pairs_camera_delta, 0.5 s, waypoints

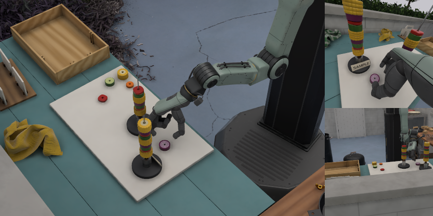R 8 96 1882, -6 92 39, -99 -11 12, 36, tips 20 18 137, 20 94 138, 8 52 90, -13 48 80. Camera 2275, -1 -67 -74

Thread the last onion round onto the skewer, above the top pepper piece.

position x=-1 y=+37 z=+24 rotation rx=+0.1 ry=+0.0 rz=+0.0 grip=-9 thumb thumb_x=+2 thumb_y=+6 thumb_z=-8 index index_x=+2 index_y=-7 index_z=-8 middle middle_x=+0 middle_y=+0 middle_z=+0 ring ring_x=+0 ring_y=+0 ring_z=+0
